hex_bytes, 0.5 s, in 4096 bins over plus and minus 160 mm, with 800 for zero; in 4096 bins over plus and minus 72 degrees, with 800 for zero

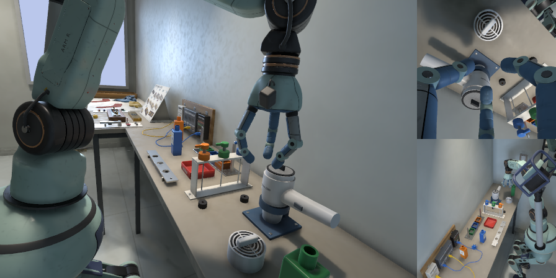R 120 134 375, 0 100 0, -59 0 81, 39, tips 0 -26 147, 25 14 147, -25 14 147. Base. Camera 351, 2 28 96, 100 -8 0

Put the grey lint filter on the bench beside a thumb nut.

37497577680B7F987EDE780082E7F47CC7E67F68347EA7F5800800800
